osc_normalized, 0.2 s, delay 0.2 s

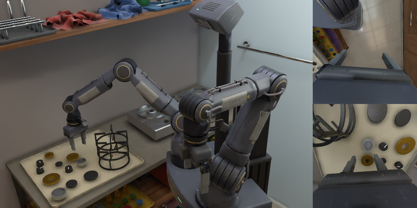R 523 -424 909, 0 0 -100, 83 56 0, 56. L 219 306 1168, 0 0 -100, 0 100 0, 110. Base. Camera 531 1015 1781, -25 -86 -44, -95 30 -5

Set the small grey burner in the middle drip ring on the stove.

[-0.028, 0.039, -0.104, 0.000, 0.000, 0.000, -0.01, 0.000, 0.000, 0.000, 0.000, 0.000, 0.000, -1.00, 0.000, 0.000, 0.000]
